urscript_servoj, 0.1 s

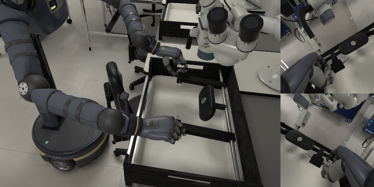R joints 35 41 -7 56 88 -34 -44, 715 -482 124, 56 21 -80, 82 1 57, 22, tips 15 21 124, 15 72 125, 6 45 62, -10 42 56, -22 42 51. L joints 72 -6 -94 56 6 -56 96, 713 -135 124, 48 -14 -86, -87 0 -49, 21, tips 15 -22 124, 15 -72 125, 7 -45 63, -10 -42 56, -22 -41 52. Torso joints 688. Camera 675 -926 698, -13 73 -67, 99 17 0
servoj([0.6036, 0.7120, -0.1246, 0.9848, 1.5400, -0.5958, -0.7723]) # right
rq_move(195) # right
set_thumb([0.015, 0.021, 0.124]) # right
set_index([0.015, 0.072, 0.125]) # right
set_middle([0.006, 0.045, 0.062]) # right
set_ring([-0.010, 0.042, 0.056]) # right
set_little([-0.022, 0.042, 0.051]) # right
servoj([1.2538, -0.1023, -1.6395, 0.9834, 0.1099, -0.9710, 1.6744]) # left
rq_move(198) # left
set_thumb([0.015, -0.022, 0.124]) # left
set_index([0.015, -0.072, 0.125]) # left
set_middle([0.007, -0.045, 0.063]) # left
set_ring([-0.010, -0.042, 0.056]) # left
set_little([-0.022, -0.041, 0.052]) # left
set_torso([0.688])

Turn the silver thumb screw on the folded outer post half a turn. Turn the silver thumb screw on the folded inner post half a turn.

servoj([0.7982, 0.7595, -0.3240, 0.8838, 1.3474, -0.7837, -0.4601]) # right
set_thumb([0.015, 0.022, 0.124]) # right
set_middle([0.006, 0.043, 0.069]) # right
set_ring([-0.010, 0.041, 0.060]) # right
set_little([-0.022, 0.041, 0.054]) # right
servoj([1.1439, -0.1667, -1.6427, 0.9217, -0.2887, -1.0941, 1.7987]) # left
rq_move(196) # left
set_thumb([0.015, -0.021, 0.124]) # left
set_middle([0.007, -0.043, 0.069]) # left
set_ring([-0.010, -0.040, 0.060]) # left
set_little([-0.021, -0.038, 0.054]) # left
